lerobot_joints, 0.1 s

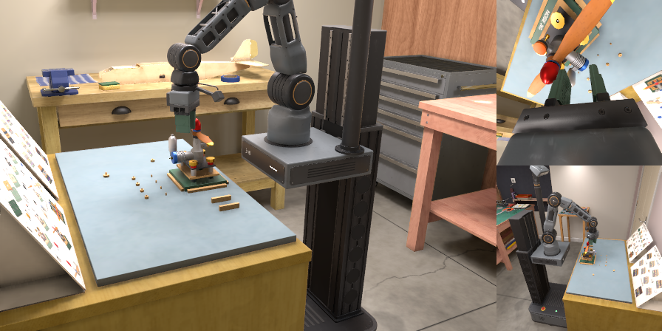R joints -9 9 119 0 51 47, 430 58 190, 0 0 -100, 62 78 0, 33. Torso joints 532. Base. Camera 852 1284 550, -42 -84 -34, -90 44 2
{"j1.pos": -8.8, "j2.pos": 9.3, "j3.pos": 119.0, "j4.pos": 0.2, "j5.pos": 51.5, "j6.pos": 47.2, "grip.pos": 35, "t1.pos": 531.5, "forward.pos": 0.0, "left.pos": 0.0, "turn_left.pos": 0.0}

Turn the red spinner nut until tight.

{"j1.pos": -11.1, "j2.pos": 8.5, "j3.pos": 120.1, "j4.pos": -0.1, "j5.pos": 51.3, "j6.pos": 49.5, "grip.pos": 36, "t1.pos": 531.6, "forward.pos": 0.0, "left.pos": 0.0, "turn_left.pos": 0.0}
